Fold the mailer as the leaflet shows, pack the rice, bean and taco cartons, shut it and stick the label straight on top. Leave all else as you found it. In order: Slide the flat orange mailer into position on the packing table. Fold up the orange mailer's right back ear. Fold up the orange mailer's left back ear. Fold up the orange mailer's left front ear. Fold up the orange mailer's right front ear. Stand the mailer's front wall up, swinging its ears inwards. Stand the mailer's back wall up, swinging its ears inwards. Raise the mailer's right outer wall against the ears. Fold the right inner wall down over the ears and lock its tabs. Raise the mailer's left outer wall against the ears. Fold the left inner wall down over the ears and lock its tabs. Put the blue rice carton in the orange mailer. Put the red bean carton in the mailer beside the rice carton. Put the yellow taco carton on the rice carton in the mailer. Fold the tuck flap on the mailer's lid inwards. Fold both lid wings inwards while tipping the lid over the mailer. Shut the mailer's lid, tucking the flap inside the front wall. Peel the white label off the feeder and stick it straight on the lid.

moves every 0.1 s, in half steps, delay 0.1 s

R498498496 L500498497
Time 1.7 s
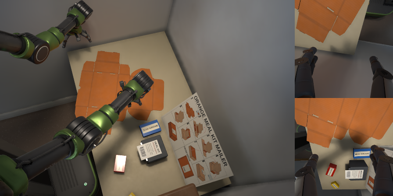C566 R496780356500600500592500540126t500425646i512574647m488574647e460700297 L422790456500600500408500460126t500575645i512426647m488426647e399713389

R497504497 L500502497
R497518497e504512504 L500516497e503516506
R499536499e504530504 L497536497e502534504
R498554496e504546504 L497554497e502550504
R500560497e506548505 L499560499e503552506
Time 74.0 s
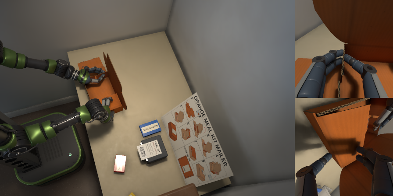C566 R475811367516578561473444578056t500464645i512539646m488536647e392739302 L459817421585536537540501408000t500506644i512493646m488493646e343739400

R502516505462488496500t500524493i500479496m500481496
R502514505466488498500t500515496i500487498m500491498
R501516507470488499500t500512498i500491500m500495500
R500520509470488504500t500509499i500495500m500499501
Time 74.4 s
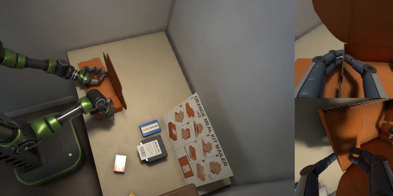C566 R476814367514589543466464587028t500476643i512524644m488518643e397738306 L459817421585536537540501408000t500506644i512493646m488493646e343739400

R500528509471488511500t500510499i500494500m500497501
R501542512474486519500t500505500i500497500m500500501
R502552510480486526500i500499500m500499500
R500550504486490522500i500501500
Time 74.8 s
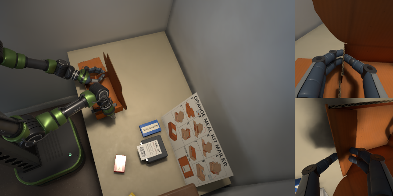C566 R476818367506596528461476589025t500477643i512521645m488519645e405736314 L459817421585536537540501408000t500506644i512493646m488493646e344739400

R500540500495494515500t500509498i500499500m500496499
R499530497t500514496i500495499m500492498
R500524496506500505500i500492498
R499518497505500504500t500514496i500490497m500489497
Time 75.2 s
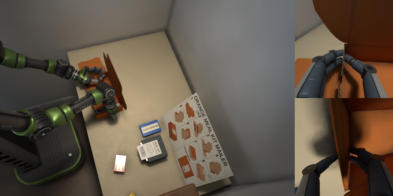C566 R477823366497597524460477589021t500481642i512519645m488518644e410735317 L459817421585536537540502408000t500506644i512493646m488493646e343739400

R497518497501500503500t500513496i500490497m500487496
R498518495497500501500t500515496i500489497m500488497
R499518493496500498500t500515495
R499520493496500498500t500515495i500487496m500487496
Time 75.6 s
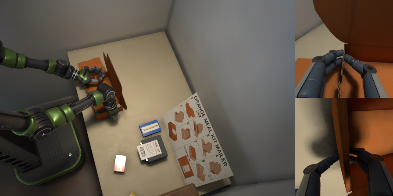C566 R477824366497597524460477588019t500483642i512520645m488519645e410735317 L459817421585536537540501408000t500506644i512493646m488493646e344739400

R500520491494498499500
Rt500515494i500485495m500484495
hold
Rt500516493i500483495m500482495
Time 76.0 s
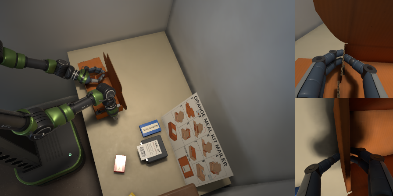C566 R477824365498598522458479589019t500485642i512522645m488521644e410735317 L459817421585536538540501408000t500506644i512493646m488493646e344739400

hold
Rt500517492i500482494m500481494
hold
R498520495t500513495i500485496m500484496
R497520497t500508498i500489498m500489498
R496520498496502500500t500505499i500492498m500491499
Rt500507498i500490498m500490498
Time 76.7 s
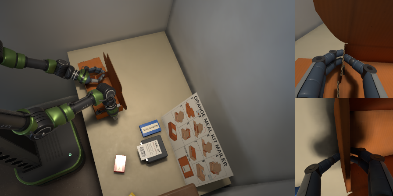C566 R477824365498598522458479589019t500485642i512522645m488521645e410735317 L459817421585536538540501408000t500506644i512493646m488493646e344739400

Rt500517493i500482495m500482495
Rt500523489i500477492m500476492
R498520495
R498520495502500501500t500522489
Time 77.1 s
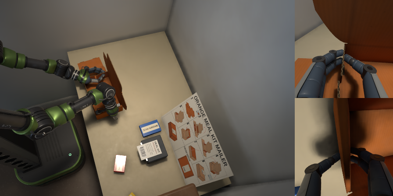C566 R477824365499598520459481589018t500485642i512521645m488520645e410735318 L459817421585536538540501408000t500506644i512493646m488493646e344739400

R499518493
Rm500477492
R499518493499500502500
hold
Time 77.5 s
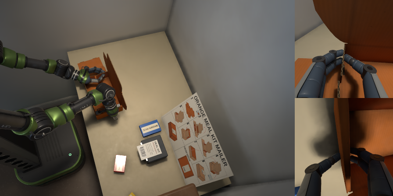C566 R477824365499598522459480589018t500486641i512521645m488520645e410735317 L459817421585536538540501408000t500506644i512493646m488493646e344739400

hold
R497518497t500517492i500483494m500482494
R497518497497500501500t500506498i500494499m500494499
R496518498t500501500i500499500m500499500
R496518500496500500500t500497503i500499501m500499501
R496518500497500501500t500509498i500488498m500488498
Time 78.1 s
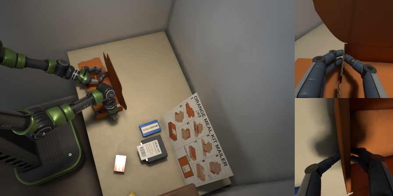C566 R477825365498598521459481589022t500484643i512524646m488523646e410735318 L459817421585536538540501408000t500506644i512493646m488493646e343739400

R498510499t500521490i500478493m500478493
R500506496502500501500t500526486i500476491m500475491
Rt500527485i500475490m500475490
R501506494t500526486i500476491
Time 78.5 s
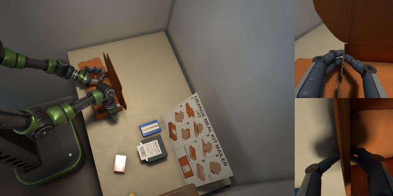C566 R477826365498598520458481589017t500486642i512520645m488519645e410735318 L459817421585536538540501408000t500506644i512493646m488493646e343739400

R501506494504500502500i500478492m500478491
R500502496511500505500t500525486m500481493
R499498497518500508500t500524487i500485495m500485495
R498494499524500511500m500486495
